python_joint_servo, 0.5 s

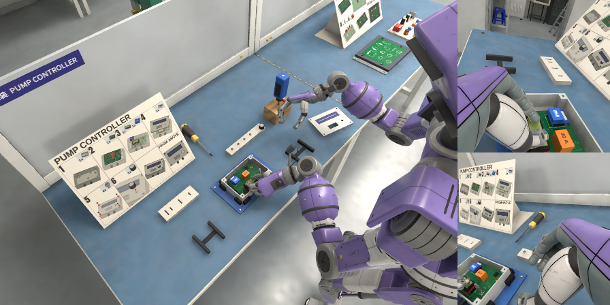R joints 30 27 0 110 63 -72 23, 481 -149 162, -6 70 -71, 100 9 0, 40, tips 15 19 124, 21 74 125, 4 74 125, -12 75 122. L joints 32 7 -47 99 -43 -94 138, 490 84 54, 72 -9 -69, -15 -99 -2, 4, tips 18 -33 124, 16 -60 125, 6 -44 74, -10 -40 66. Torso joints 476. Base. Camera 214 596 1006, 35 -48 -80, -82 -57 -2
right.servo_j([0.531, 0.474, 0.007, 1.914, 1.100, -1.258, 0.407])
right.gripper.move(0.040)
right.move_thumb(0.015, 0.019, 0.124)
right.move_index(0.021, 0.074, 0.125)
right.move_middle(0.004, 0.074, 0.125)
right.move_ring(-0.012, 0.075, 0.122)
left.servo_j([0.559, 0.131, -0.821, 1.735, -0.758, -1.639, 2.402])
left.gripper.move(0.004)
left.move_thumb(0.018, -0.033, 0.124)
left.move_index(0.016, -0.060, 0.125)
left.move_middle(0.006, -0.044, 0.074)
left.move_ring(-0.010, -0.040, 0.066)
torso.move(0.476)
base.move(0.000, 0.000, 0.000)

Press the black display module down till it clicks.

right.servo_j([0.533, 0.475, 0.008, 1.918, 1.101, -1.260, 0.409])
right.move_index(0.021, 0.075, 0.125)
left.servo_j([0.564, 0.125, -0.812, 1.772, -0.746, -1.671, 2.354])
left.gripper.move(0.009)
left.move_thumb(0.009, -0.030, 0.124)
left.move_index(0.013, -0.064, 0.126)
left.move_middle(0.006, -0.044, 0.075)
left.move_ring(-0.010, -0.040, 0.067)
